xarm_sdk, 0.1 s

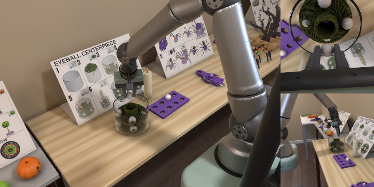R 504 107 149, 20 -12 -97, 51 86 0, 27. Base. Camera -196 608 788, 63 -50 -60, -64 -76 -4
arm.set_servo_cartesian([503.9, 107.1, 148.8, -179.9, 13.6, 149.1])
arm.set_gripper_position(208)
base.move(0.0, 0.0, 0.0)

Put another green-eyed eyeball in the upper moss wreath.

arm.set_servo_cartesian([507.3, 104.3, 142.1, -179.8, 13.6, 149.1])
arm.set_gripper_position(0)
base.move(0.1, 0.1, 0.0)
